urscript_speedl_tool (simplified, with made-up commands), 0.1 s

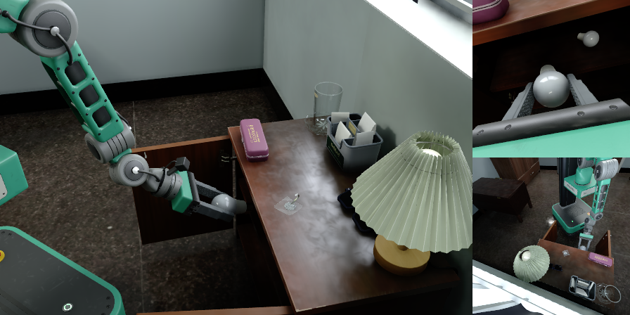R -33 789 865, 80 58 17, 21 0 -98, 61. Camera 1110, 0 59 80, 100 1 0

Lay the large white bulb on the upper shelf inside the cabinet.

speedl(in_tool([0.081, -0.001, 0.228, 0.00, 0.23, 0.03]), a=5)
rq_move(122)
